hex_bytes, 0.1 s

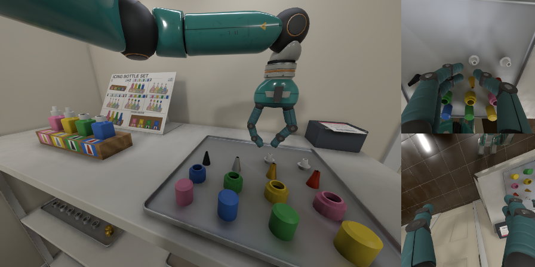R 429 -160 -66, 1 100 0, -78 0 63, 126, tips 0 -75 146, 12 74 147, -12 74 147. L 172 135 319, 0 100 -1, 94 0 -35, 17, tips 0 18 146, 12 -17 147, -12 -16 147. Base. Head 39 20. Camera 207, 0 34 94, 100 0 0

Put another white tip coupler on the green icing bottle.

80080080080080080000080080080080080080080080080080282C810800800800DD1800800800800800800800800800800800800800800
